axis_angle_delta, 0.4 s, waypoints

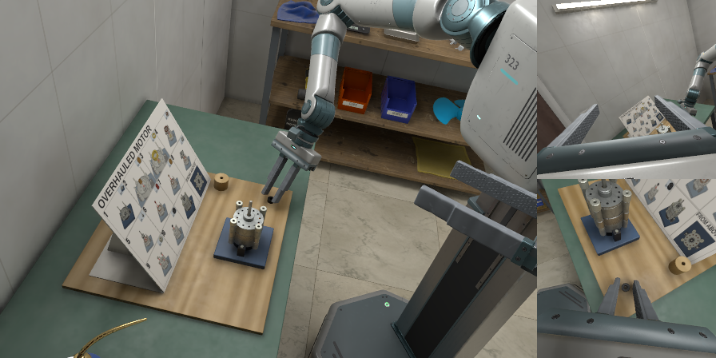R 432 -322 859, 46 20 -87, 41 -91 0, 29. L 460 188 1391, 48 -87 -7, -85 -45 -27, 128. Base. Camera 878 503 1783, -34 -65 -68, -93 35 13

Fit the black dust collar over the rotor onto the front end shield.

right position: 0.0 0.0 -0.9
left position: 0.0 0.0 0.0; rotation: -0.45 0.89 -0.02 0.1
base: 0.0 0.0 0.0
